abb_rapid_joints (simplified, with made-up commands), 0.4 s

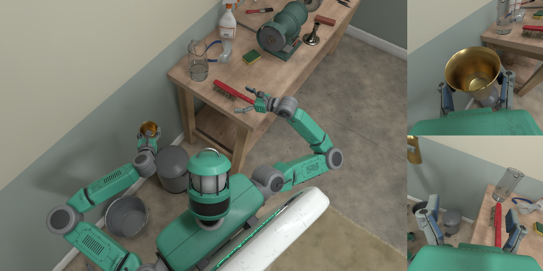R joints 142 118 76 137 99 56 -1, 373 -457 1107, 86 40 -30, 43 -90 3, 116. L joints 98 24 96 121 36 66 76, 515 -50 1076, 76 -54 -37, -58 -82 0, 66. Torso joints 227. Base. Camera -137 146 2176, 38 -29 -88, -63 -78 -2
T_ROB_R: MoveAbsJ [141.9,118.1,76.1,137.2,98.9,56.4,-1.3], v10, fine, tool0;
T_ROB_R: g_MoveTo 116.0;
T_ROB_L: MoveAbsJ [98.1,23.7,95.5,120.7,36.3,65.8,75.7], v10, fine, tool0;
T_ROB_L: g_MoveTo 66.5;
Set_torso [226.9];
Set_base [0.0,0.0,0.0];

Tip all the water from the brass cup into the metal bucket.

T_ROB_R: MoveAbsJ [141.9,118.1,76.1,137.3,98.9,56.4,-1.2], v10, fine, tool0;
T_ROB_L: MoveAbsJ [93.9,30.2,92.7,124.5,31.0,62.2,75.7], v150, fine, tool0;
T_ROB_L: g_MoveTo 57.2;
Set_base [0.0,0.1,0.0];
